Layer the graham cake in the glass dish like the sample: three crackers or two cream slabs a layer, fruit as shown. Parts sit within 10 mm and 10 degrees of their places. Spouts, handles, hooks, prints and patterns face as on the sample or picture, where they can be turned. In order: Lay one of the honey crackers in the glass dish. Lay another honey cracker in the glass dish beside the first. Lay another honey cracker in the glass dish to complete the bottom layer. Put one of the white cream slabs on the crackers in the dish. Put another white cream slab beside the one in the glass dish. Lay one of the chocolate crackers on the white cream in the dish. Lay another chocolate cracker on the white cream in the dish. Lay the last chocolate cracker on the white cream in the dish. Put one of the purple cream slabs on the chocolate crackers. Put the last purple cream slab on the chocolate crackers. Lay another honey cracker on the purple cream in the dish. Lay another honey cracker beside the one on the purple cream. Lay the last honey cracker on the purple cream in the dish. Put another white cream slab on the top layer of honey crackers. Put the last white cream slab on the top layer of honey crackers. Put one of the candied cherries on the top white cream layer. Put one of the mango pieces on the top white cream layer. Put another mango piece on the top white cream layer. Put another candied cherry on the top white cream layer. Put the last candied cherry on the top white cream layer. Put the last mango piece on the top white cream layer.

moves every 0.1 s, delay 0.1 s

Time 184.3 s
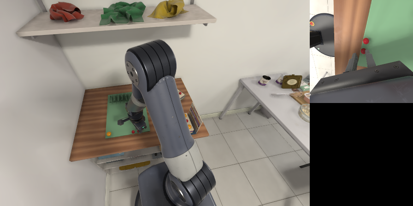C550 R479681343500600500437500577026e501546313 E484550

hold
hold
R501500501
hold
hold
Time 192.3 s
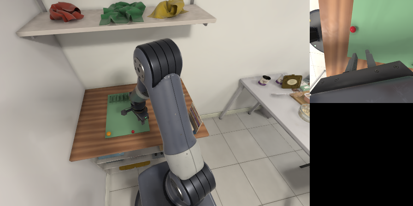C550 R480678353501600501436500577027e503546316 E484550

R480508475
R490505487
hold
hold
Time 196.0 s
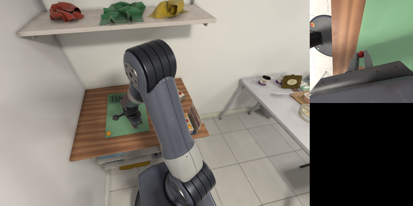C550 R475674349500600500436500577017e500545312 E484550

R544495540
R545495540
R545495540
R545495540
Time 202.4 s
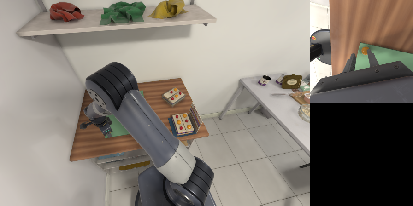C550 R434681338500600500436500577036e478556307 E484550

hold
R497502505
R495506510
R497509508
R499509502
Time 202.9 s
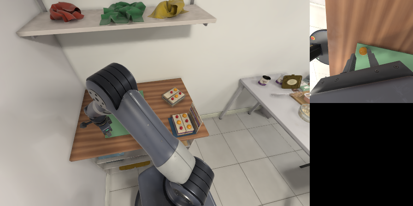C550 R433682340500600500436500577036e477558309 E484550

R501509500
R501509500
R501505500
R501501499
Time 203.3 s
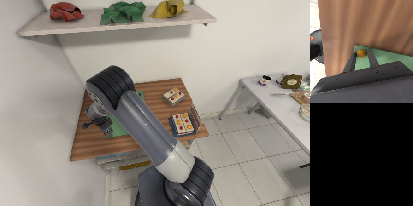C550 R433687341500600500436500577036e475561311 E484550

R501500499500500501497
R501500499500500501496
R501500499500500500500
R501500500500500500497
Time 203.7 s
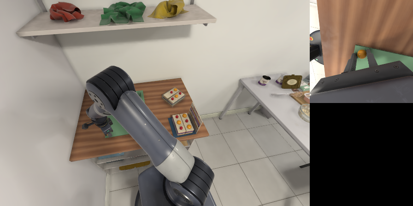C550 R433687341500600500436500577032e475561311 E484550

hold
R501499500500500500497
hold
hold
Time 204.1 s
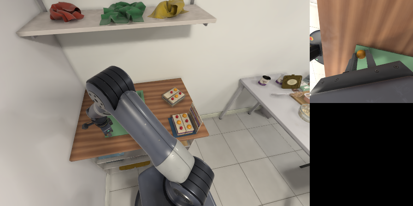C550 R433687341500600500436500576026e475561311 E484550

R501500500500500500497
hold
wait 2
R501487499
R503474501
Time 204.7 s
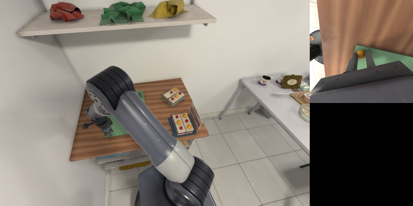C550 R433687341501600500436500576025e476560310 E484550

R510469507
R520472514
R534481525
R545491534
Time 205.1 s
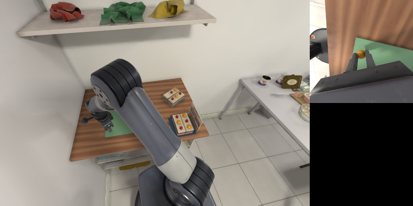C550 R437676344500600500436500576025e482554309 E484550

R549496538
R549497537
R549496537
R550496538
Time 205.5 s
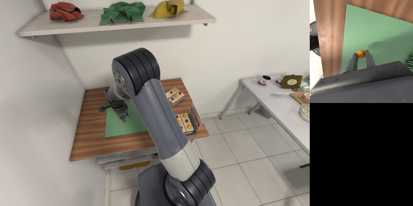C550 R459673362500600500436500576025e496551318 E484550

R550496538
R550496537
R549496536
R549496537
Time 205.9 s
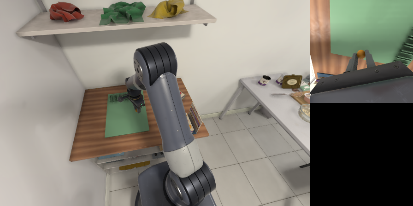C550 R478672376500600500436500576025e505551324 E484550

R549496537
R550496538
R549497536
R549499536
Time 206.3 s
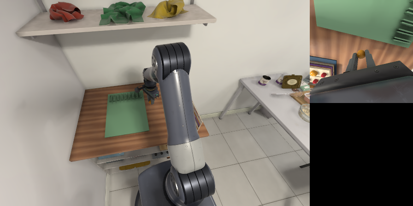C550 R501670395500600499436500576025e518556334 E484550

R548500536
R545502534
R537503527
R526502519
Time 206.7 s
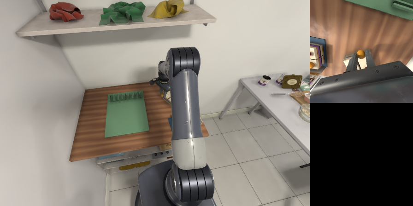C550 R519671409500600499436500576025e526562340 E484550

R513501509
R504500502
hold
R500499500501500500500
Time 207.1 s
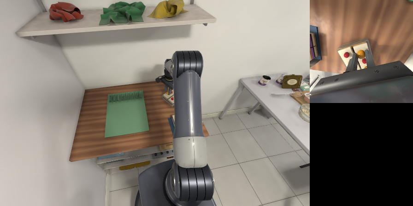C550 R526672414500600500436500576025e529566343 E484550

hold
R500499499
R500500498
R500506498
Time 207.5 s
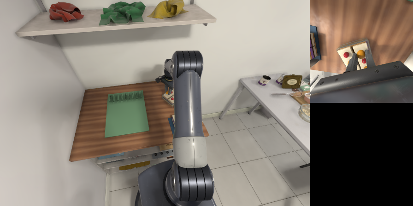C550 R526672414500600500435500576025e529566343 E484550

R499512498
R499513498
R500510498500500500508
hold
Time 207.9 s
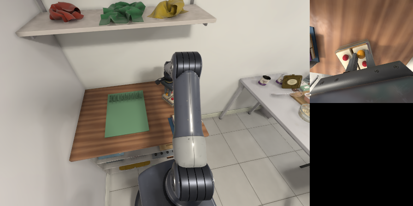C550 R526676414500600500435500576025e529568345 E484550

R501501499
hold
hold
R500499499
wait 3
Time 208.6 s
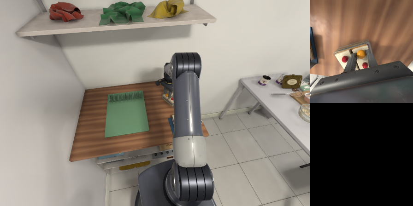C550 R526677414500600500435500576033e529568345 E484550

hold
R500499499
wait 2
R500487498
R501475498
R506467497
R514466496500500500540
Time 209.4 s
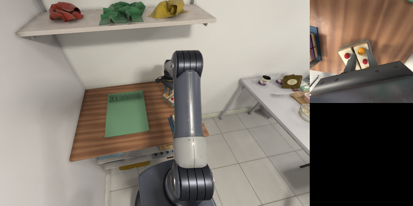C550 R527669413500600500435500576033e530564342 E484550

R525467494500500500540
R533471492500500500540
R531477493500500500540
R523484495500500500540
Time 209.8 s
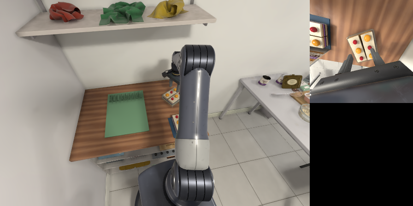C550 R539656411500600500436499576064e535557336 E484550

R512492496500500500540
R504498498500500499537
hold
hold
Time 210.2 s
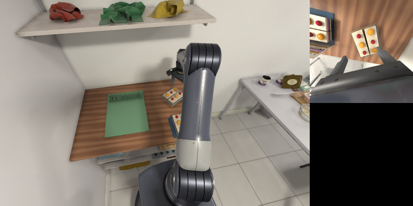C550 R542654410500600500435500576096e537556335 E484550

hold
hold
hold
hold
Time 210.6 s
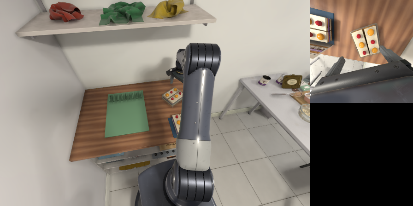C550 R542654410500600500435500576110e537556335 E484550

hold
hold
hold
hold
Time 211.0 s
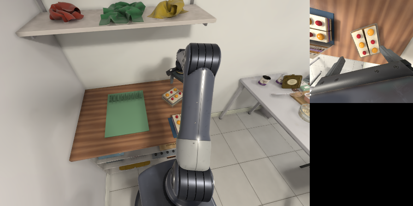C550 R542654410500600500435500576110e537556335 E484550

hold
hold
hold
hold
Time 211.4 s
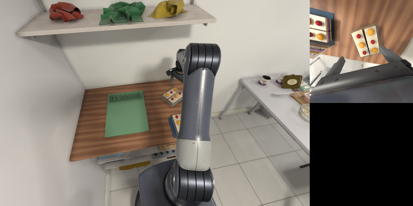C550 R542654410500600500435500576110e537556335 E484550

done
